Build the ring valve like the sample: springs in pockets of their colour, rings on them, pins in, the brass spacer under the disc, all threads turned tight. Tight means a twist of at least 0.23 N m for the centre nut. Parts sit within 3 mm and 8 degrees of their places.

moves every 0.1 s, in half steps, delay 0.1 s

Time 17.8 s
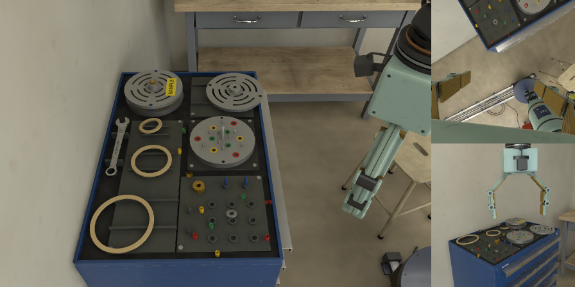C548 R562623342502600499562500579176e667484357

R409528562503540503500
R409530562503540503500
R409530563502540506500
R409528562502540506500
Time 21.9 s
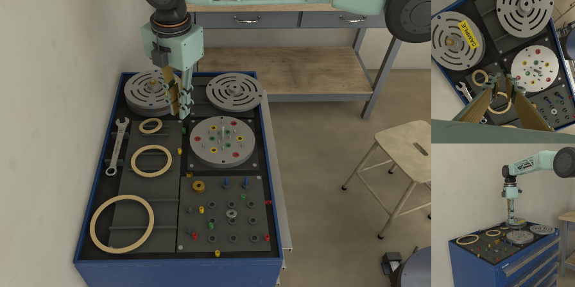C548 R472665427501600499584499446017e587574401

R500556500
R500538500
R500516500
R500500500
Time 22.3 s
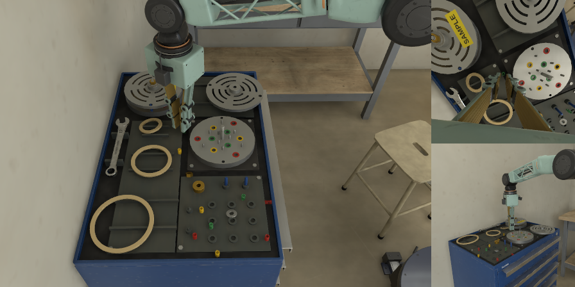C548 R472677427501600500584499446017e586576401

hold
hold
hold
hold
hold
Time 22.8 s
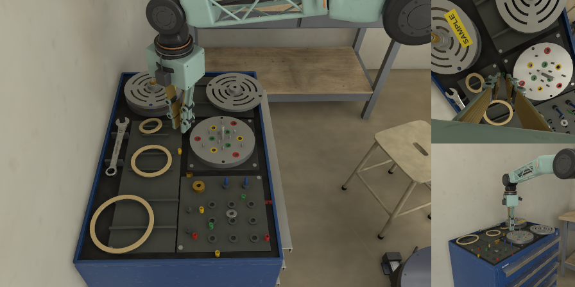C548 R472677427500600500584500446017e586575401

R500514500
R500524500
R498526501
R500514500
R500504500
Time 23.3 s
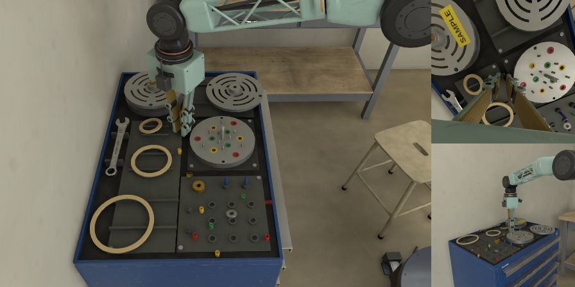C548 R472681427500600500584500446017e586577401

hold
hold
R500500500500500500483
hold
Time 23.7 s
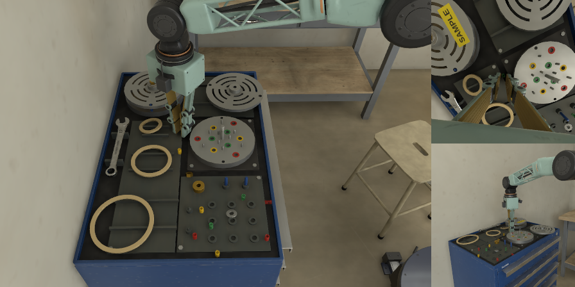C548 R472682427500600500584500446017e586576401

hold
hold
hold
hold
R502488499
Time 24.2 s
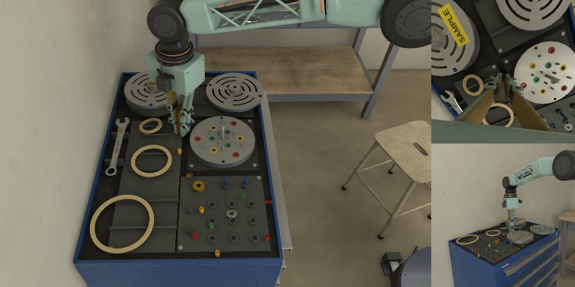C548 R472682427500600500584500446009e586576401

R504464498
R520448490
R541450474
R563460463
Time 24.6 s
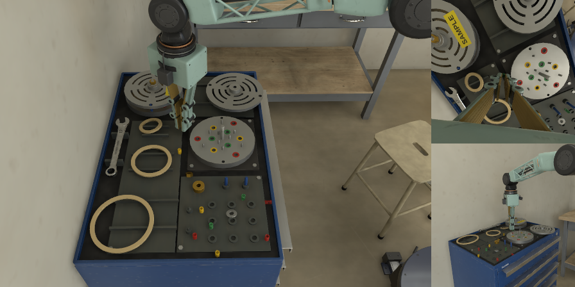C548 R475675426500600500584500446009e588571401

R577476455
R577496455
R557514466
R535520479
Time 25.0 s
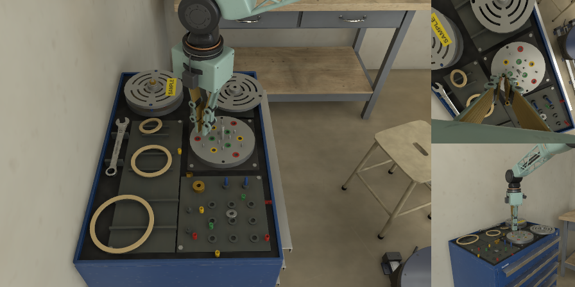C548 R490671417498600500584502446009e599547395

R513516490
R503508497
hold
hold
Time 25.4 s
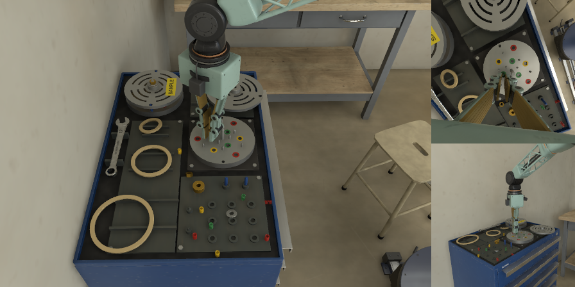C548 R493674415500600500584500446009e600544394

hold
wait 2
R500504500
R500510500
R500512500
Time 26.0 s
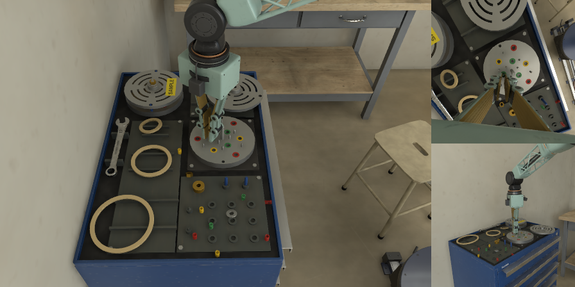C548 R493674415500600500584500446009e600545394

R498510501
hold
hold
hold
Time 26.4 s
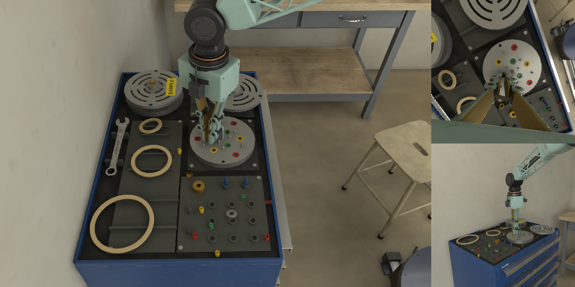C548 R493676415500600500584500446009e600546394

R500502500
R500506500500500500510
R500504500500500500505
hold
hold
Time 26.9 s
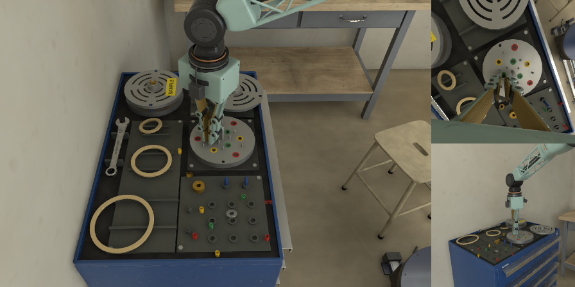C548 R493677415500600500584500446012e599546394

hold
hold
R500496500
R500478500
R504458494500500500503
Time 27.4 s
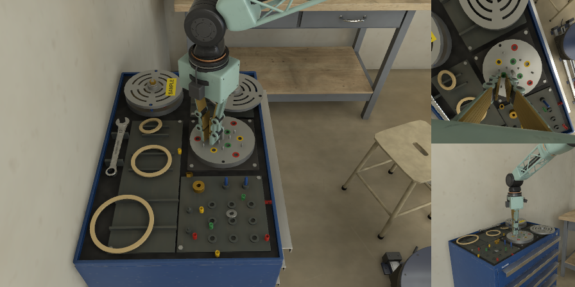C548 R493676415500600500584500446014e600546394

R515448474500494500500
R526456448502490499500
R539476426502486499500
R544490413501482497500
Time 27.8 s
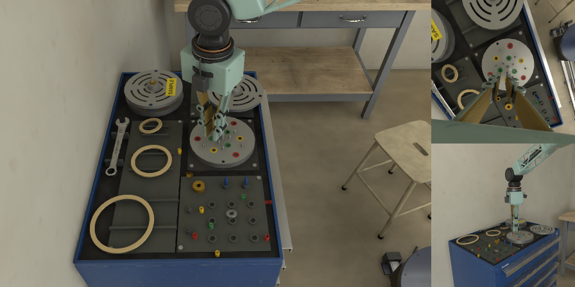C548 R495668410500600500586500449017e604538390

R547498409499482498500
R546500407499482498500
R549500408499482498500
R545502410499482498500
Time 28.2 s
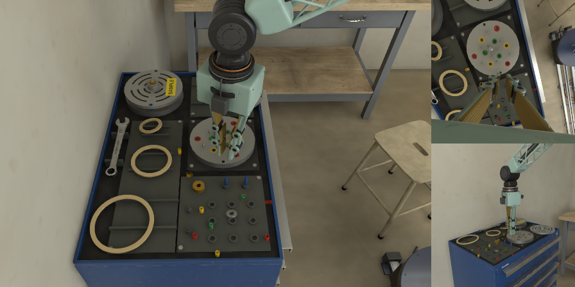C548 R505666391499600501592501460017e610528380

R541516422498484496500
R531530439497486497500
R519544462497492497500
R509544485
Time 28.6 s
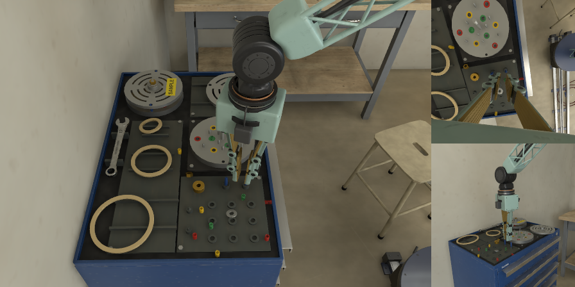C548 R513669375499600501596501471017e615522371

R501528497
R500514500
hold
hold
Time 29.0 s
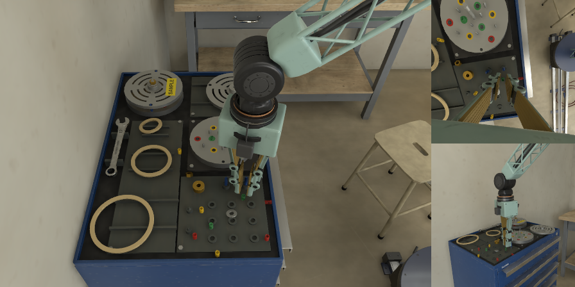C548 R515676373500600500596500472017e612525370

hold
hold
hold
R500512500
R500524500
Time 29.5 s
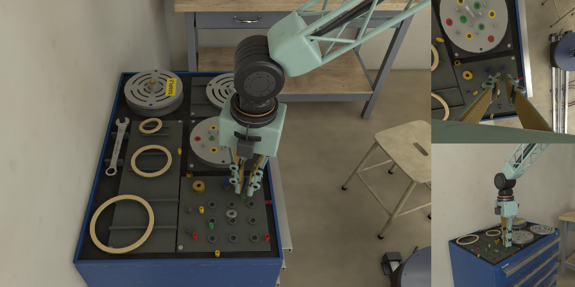C548 R515676373500600500596500472017e612525370

R498526501
R500514500
R500504500
R499502498500500500483
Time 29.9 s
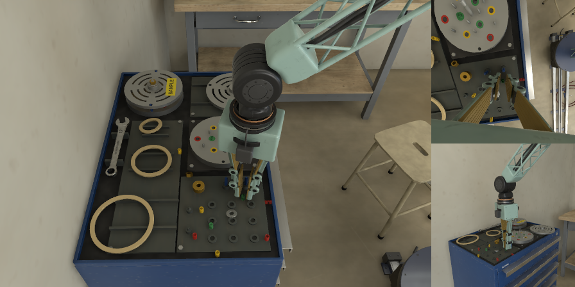C548 R515680373500600500596500472017e611527370

hold
hold
hold
hold
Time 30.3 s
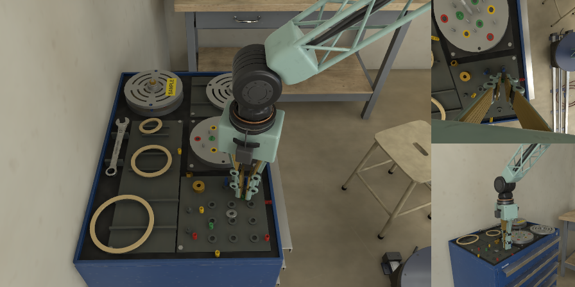C548 R514680372500600500596500472009e611527370

hold
R500496500
R500476500
R501450502
R501428508
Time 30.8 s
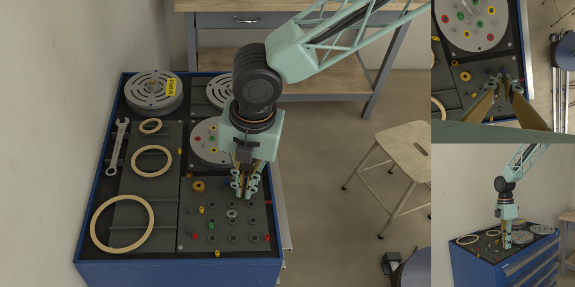C548 R514678372500600500596500472008e611526370

R497422519500496500500
R491428541499484498500
R486442564499472498500
R482466587499464498500
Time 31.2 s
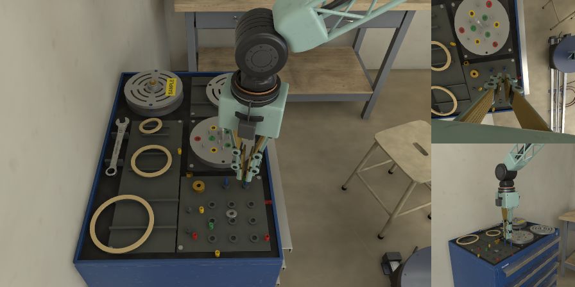C548 R514663376499600500597501477008e617520372

R480488599500460500500
R476500605502458499500
R477502607503458501500
R479502606503458501500
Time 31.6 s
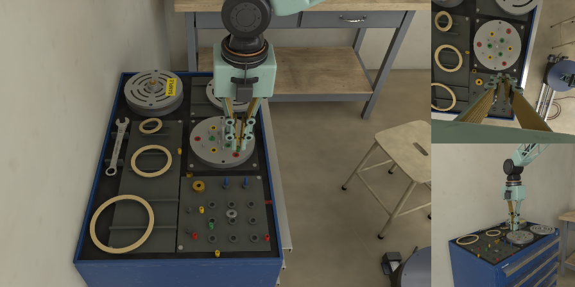C548 R510658396501600499600499505008e615523383

R480504603503458501500
R480512597503458501500
R481524586503462501500
R489544557503478503500
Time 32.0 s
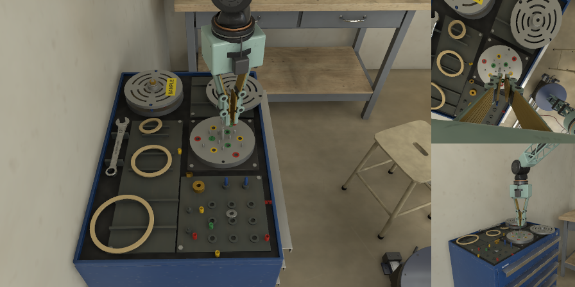C548 R505659417501600499594499535008e611530394

R494558528503492503500
R499562509
R499552503
R500532500
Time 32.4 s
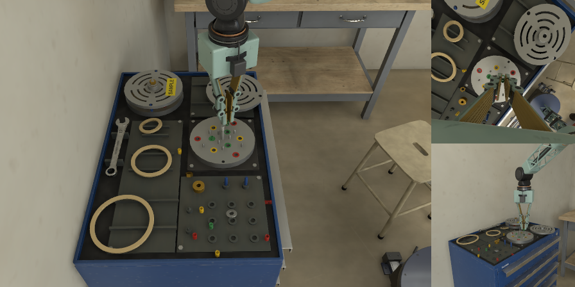C548 R504669426500600500589500545008e608536399

R501512497
hold
hold
hold
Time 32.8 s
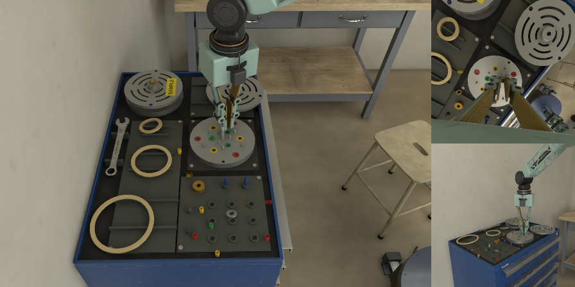C548 R504674425500600501589500545008e607537399

hold
hold
R500506500
R500510500
R500512500
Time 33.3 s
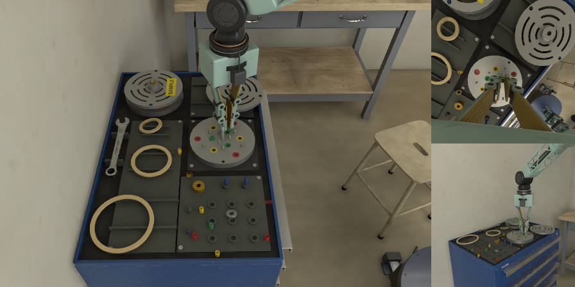C548 R504674425500600500589500545008e607537399

R500510500
hold
hold
hold
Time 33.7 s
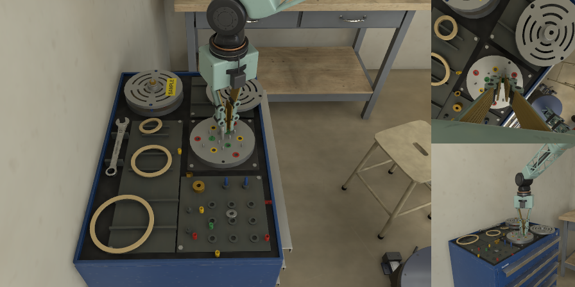C548 R504676425500600500589500545008e606538399

hold
R500504500
R500506500500500500510
R500504500500500500505
hold
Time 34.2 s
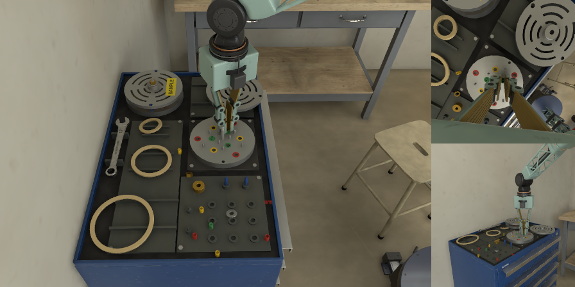C548 R504677425500600500589500545008e606538399

R500500500
hold
hold
R500496500
R500474500
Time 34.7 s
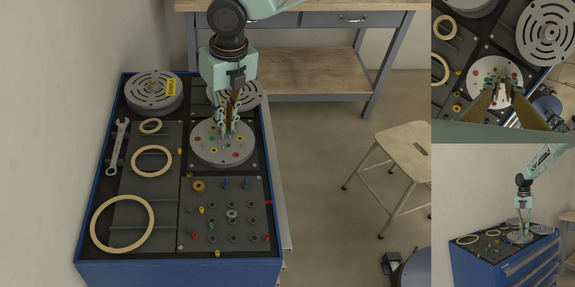C548 R504677425500600500589500545014e606538399

R500448500
R501422497
R498418490500500500504
R497436460499500498500
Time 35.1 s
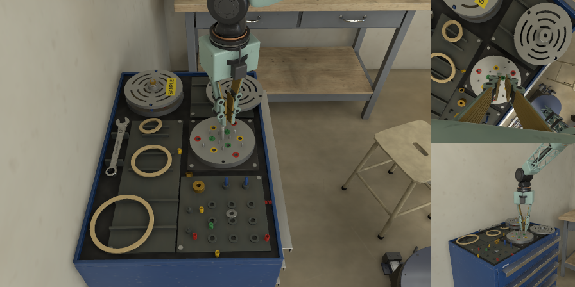C548 R504667425499600501589500545014e609534398

R491460426
R487484401499498498500
R488496392
R489500390
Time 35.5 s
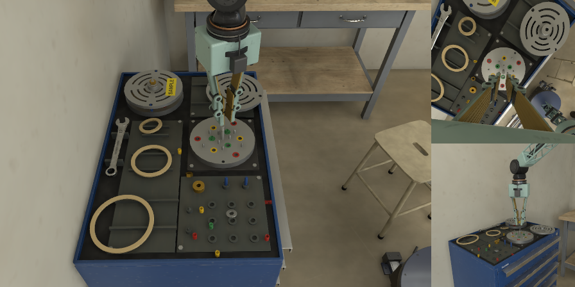C548 R502657412500600500589500545018e611530391

R488500388500498500500
R487500391
R487500391
R487500391497498499500
